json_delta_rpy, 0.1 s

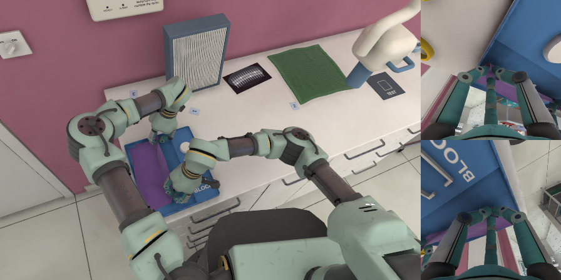R 327 228 33, -9 30 -95, -72 64 27, 2, tips 0 -7 148, 8 6 147, -8 6 148. L 529 290 33, -9 30 -95, -24 -93 -27, 1, tips 0 10 148, 8 -4 148, -7 -4 148. Base. Camera 39 228 854, 50 -14 -85, -10 -99 10

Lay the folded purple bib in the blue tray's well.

{"right": {"position": {"x": 0.7, "y": -2.1, "z": -2.0}, "rotation": {"roll": -1.0, "pitch": -0.4, "yaw": 0.0}, "grip": 0.05}, "left": {"position": {"x": 0.5, "y": -2.5, "z": -2.1}, "rotation": {"roll": -1.0, "pitch": -0.4, "yaw": 0.0}, "grip": 0.06}}
